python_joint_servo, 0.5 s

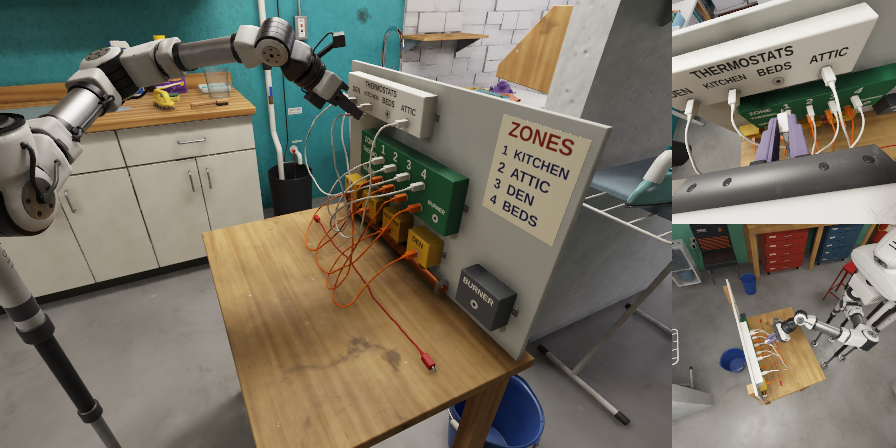R joints -69 107 77 104 103 61 -45, 863 118 378, 76 1 -65, 1 -100 0, 13. Torso joints 607. Base. Camera 494 -615 585, 34 78 -52, 91 -40 0
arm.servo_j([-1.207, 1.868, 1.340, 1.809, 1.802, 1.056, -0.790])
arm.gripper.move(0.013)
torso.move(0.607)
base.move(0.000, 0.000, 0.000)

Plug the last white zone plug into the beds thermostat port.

arm.servo_j([-1.121, 1.861, 1.379, 1.696, 1.823, 1.040, -0.762])
arm.gripper.move(0.000)
